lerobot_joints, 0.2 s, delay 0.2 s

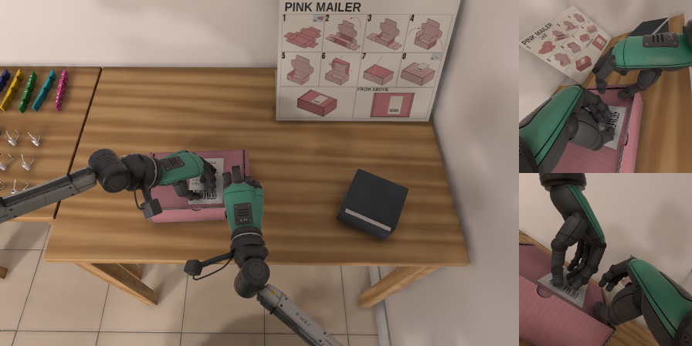R joints 25 34 -46 112 -37 -45 74, 575 -83 97, 71 11 -70, 69 7 72, 26, tips 15 29 124, 24 69 126, 6 70 125, -10 40 66, -22 39 60. L joints 94 32 -102 85 99 -30 -3, 568 -15 89, -4 -21 -98, -62 77 -14, 15, tips 14 -32 123, 21 -62 126, 4 -62 125, -12 -63 122, -27 -65 109. Torso joints 222. Base. Camera 228 -143 781, 49 0 -87, 0 -100 0
{"right_j1.pos": 24.7, "right_j2.pos": 34.1, "right_j3.pos": -45.7, "right_j4.pos": 112.3, "right_j5.pos": -37.0, "right_j6.pos": -44.9, "right_j7.pos": 73.6, "right_grip.pos": 27, "right_thumb_x.pos": 15.1, "right_thumb_y.pos": 28.5, "right_thumb_z.pos": 123.8, "right_index_x.pos": 24.2, "right_index_y.pos": 69.1, "right_index_z.pos": 125.6, "right_middle_x.pos": 6.2, "right_middle_y.pos": 69.5, "right_middle_z.pos": 125.1, "right_ring_x.pos": -10.0, "right_ring_y.pos": 40.3, "right_ring_z.pos": 65.8, "right_little_x.pos": -21.6, "right_little_y.pos": 39.1, "right_little_z.pos": 59.7, "left_j1.pos": 93.5, "left_j2.pos": 32.2, "left_j3.pos": -102.2, "left_j4.pos": 85.1, "left_j5.pos": 98.6, "left_j6.pos": -29.6, "left_j7.pos": -2.6, "left_grip.pos": 15, "left_thumb_x.pos": 14.1, "left_thumb_y.pos": -32.2, "left_thumb_z.pos": 123.5, "left_index_x.pos": 20.9, "left_index_y.pos": -61.8, "left_index_z.pos": 125.6, "left_middle_x.pos": 3.9, "left_middle_y.pos": -62.3, "left_middle_z.pos": 125.2, "left_ring_x.pos": -12.2, "left_ring_y.pos": -62.7, "left_ring_z.pos": 121.9, "left_little_x.pos": -27.5, "left_little_y.pos": -65.1, "left_little_z.pos": 109.0, "t1.pos": 222.1, "forward.pos": 0.0, "left.pos": 0.0, "turn_left.pos": 0.0}

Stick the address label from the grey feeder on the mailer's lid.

{"right_j1.pos": 27.1, "right_j2.pos": 38.0, "right_j3.pos": -44.4, "right_j4.pos": 116.7, "right_j5.pos": -28.0, "right_j6.pos": -46.5, "right_j7.pos": 68.9, "right_grip.pos": 84, "right_thumb_x.pos": 14.8, "right_thumb_y.pos": -14.3, "right_thumb_z.pos": 121.0, "right_index_x.pos": 23.2, "right_index_y.pos": 88.4, "right_index_z.pos": 125.6, "right_middle_x.pos": 6.2, "right_middle_y.pos": 88.8, "right_middle_z.pos": 125.1, "right_ring_x.pos": -10.1, "right_ring_y.pos": 40.2, "right_ring_z.pos": 65.6, "right_little_x.pos": -21.3, "right_little_y.pos": 39.1, "right_little_z.pos": 59.8, "left_j1.pos": 95.0, "left_j2.pos": 35.9, "left_j3.pos": -100.2, "left_j4.pos": 88.0, "left_j5.pos": 100.4, "left_j6.pos": -32.9, "left_j7.pos": -3.8, "left_grip.pos": 70, "left_thumb_x.pos": 21.6, "left_thumb_y.pos": 7.4, "left_thumb_z.pos": 121.8, "left_index_x.pos": 21.0, "left_index_y.pos": -82.4, "left_index_z.pos": 125.6, "left_middle_x.pos": 3.9, "left_middle_y.pos": -79.8, "left_middle_z.pos": 125.2, "left_ring_x.pos": -12.2, "left_ring_y.pos": -81.2, "left_ring_z.pos": 121.9, "left_little_x.pos": -27.4, "left_little_y.pos": -85.1, "left_little_z.pos": 109.0, "t1.pos": 221.6, "forward.pos": 0.1, "left.pos": -0.1, "turn_left.pos": 0.0}
